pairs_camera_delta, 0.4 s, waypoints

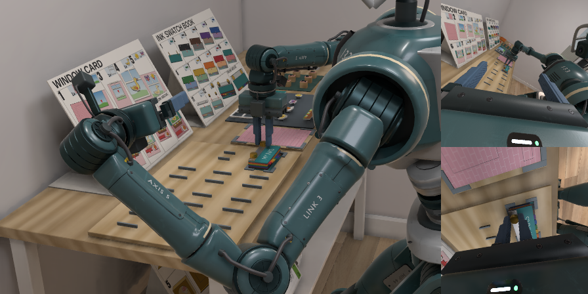R 107 -17 1635, 4 93 37, 92 11 -38, 17. L -116 -63 1082, 31 -30 90, 89 -24 -39, 110. Base. Camera 652, -5 -93 -37

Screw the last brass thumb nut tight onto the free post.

R: position x=+0 y=+1 z=+0 grip=+15 | L: position x=+0 y=+0 z=+0 | base forward=+0 left=+0 turn_left=+0.0
